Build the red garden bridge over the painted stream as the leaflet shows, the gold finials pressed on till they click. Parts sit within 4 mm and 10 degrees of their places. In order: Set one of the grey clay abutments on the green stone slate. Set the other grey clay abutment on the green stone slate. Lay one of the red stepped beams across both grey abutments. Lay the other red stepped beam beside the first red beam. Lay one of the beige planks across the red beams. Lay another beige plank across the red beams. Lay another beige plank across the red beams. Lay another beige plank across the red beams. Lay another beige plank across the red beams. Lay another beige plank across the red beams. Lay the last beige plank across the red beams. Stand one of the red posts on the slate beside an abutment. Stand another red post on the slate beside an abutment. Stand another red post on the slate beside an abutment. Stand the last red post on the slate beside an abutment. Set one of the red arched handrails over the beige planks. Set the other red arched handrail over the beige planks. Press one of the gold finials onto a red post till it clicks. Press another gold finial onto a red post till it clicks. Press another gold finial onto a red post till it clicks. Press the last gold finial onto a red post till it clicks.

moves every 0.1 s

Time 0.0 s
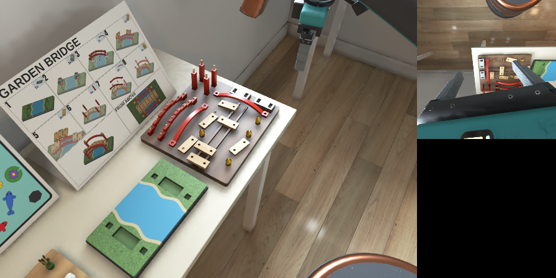C553 R553631412500600500466500406110

R501499499500500500462
R499496501500499500500
R497491504500498500500
R492495509500493500500
R488505515500487500500
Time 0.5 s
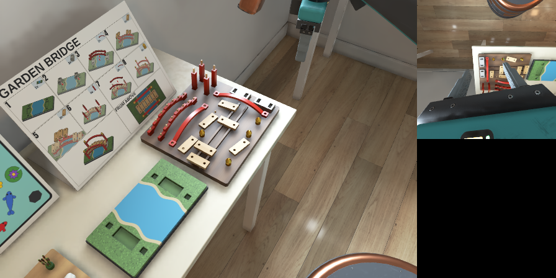C553 R551630414500600500470500405072

R485518519500481500500
R485525520500477500500
R486527519500476501500
R487527517500475501500
R487527518501475501500
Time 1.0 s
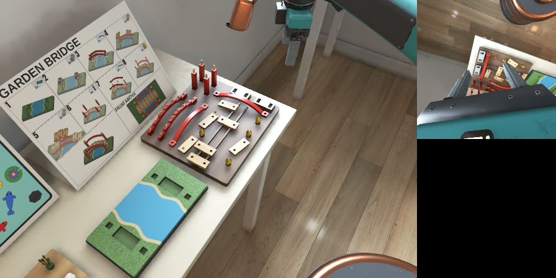C553 R545640422500600500502500400072

R487528517501475500500
R488529515501475500500
R490531512500476500500
R493532509500476500500
R495534507500476500500
